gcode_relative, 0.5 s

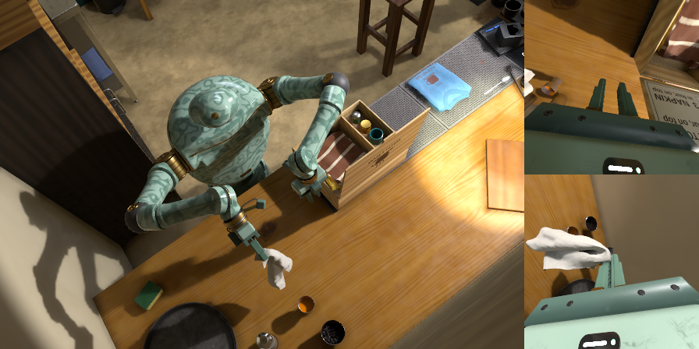R 628 -184 427, 77 1 -64, 64 0 77, 2. L 519 89 249, 18 0 -98, 0 100 0, 22. Base. Camera 1007 -249 1650, -43 16 -89, 60 79 -15

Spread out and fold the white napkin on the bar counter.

T1 G91 G1 X1.4 Y-4.0 Z2.4 A3.9 B0.6 C-3.5 S0.0
T2 G91 G1 X-2.8 Y-5.2 Z3.3 A-4.0 B-0.8 C6.0 S27.8
